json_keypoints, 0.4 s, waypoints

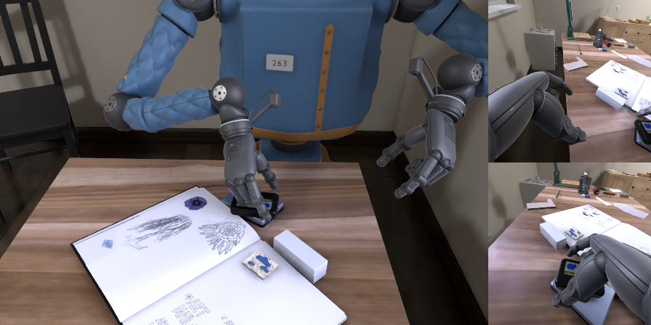R 478 -78 36, 8 48 -87, 96 -26 -6, 54, tips 16 -2 124, 28 94 125, 6 44 75, -13 40 67. L 504 150 119, 7 -64 -76, -97 -21 8, 49, tips 17 -2 124, 28 -91 125, 6 -44 75, -13 -40 67. Camera 1109 -91 570, -82 -4 -58, -4 100 -1
{"right": {"points": [469.3, -135.8, 141.2, 442.7, -68.7, 38.5, 514.2, -87.9, 34.1], "thumb": [16.3, -1.6, 123.9], "index": [27.9, 94.1, 125.2], "middle": [5.6, 44.0, 74.8], "ring": [-13.1, 40.1, 66.9]}, "left": {"points": [495.6, 227.3, 209.9, 470.4, 142.7, 121.5, 538.0, 157.2, 115.6], "thumb": [16.9, -1.7, 123.8], "index": [27.6, -91.1, 125.2], "middle": [5.6, -44.1, 74.9], "ring": [-13.1, -40.3, 67.1]}}

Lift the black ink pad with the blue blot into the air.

{"right": {"points": [469.7, -135.8, 131.7, 443.2, -68.6, 28.9, 514.6, -87.9, 24.7], "thumb": [16.5, -1.5, 123.9], "index": [27.9, 94.0, 125.2], "middle": [5.6, 44.1, 74.6], "ring": [-13.1, 40.1, 67.0]}, "left": {"points": [495.6, 227.2, 209.9, 470.6, 142.7, 121.5, 537.8, 157.1, 115.6], "thumb": [17.1, -1.9, 123.5], "index": [28.1, -91.3, 125.0], "middle": [5.6, -44.1, 74.3], "ring": [-13.1, -40.3, 67.2]}}
